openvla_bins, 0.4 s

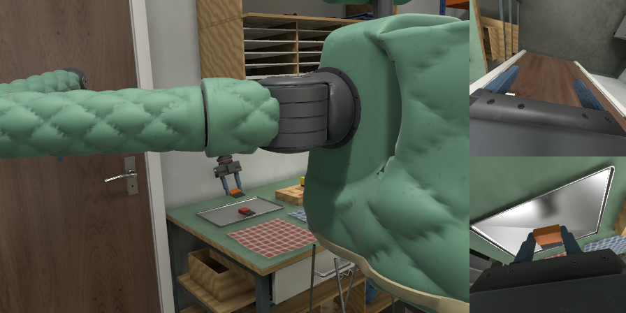R -4 148 1651, 28 96 -6, 87 -23 43, 49. L -456 -8 1136, 6 98 19, -83 16 -54, 110. Base. Camera 1346, -6 -98 -19

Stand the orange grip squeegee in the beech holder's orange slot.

149 112 131 172 157 126 91 128 128 128 128 128 128 255 128 128 128
